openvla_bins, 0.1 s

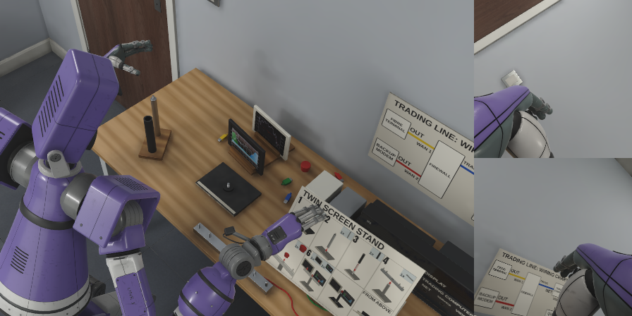R 172 168 1394, 60 -3 80, 61 -63 -48, 96, tips 15 -12 123, 21 106 124, 4 106 125, -12 107 122. L -291 -307 1616, 97 12 -19, -20 85 -49, 96, tips 15 12 123, 21 -106 124, 4 -106 125, -13 -107 122. Base. Camera 2320, 3 -64 -77

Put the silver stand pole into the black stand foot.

128 128 128 128 128 128 255 128 128 128 128 128 128 128 128 128 128 128 128 128 128 128 128 128 128 255 128 128 128 128 128 128 128 128 128 128 128 128 143 116 129
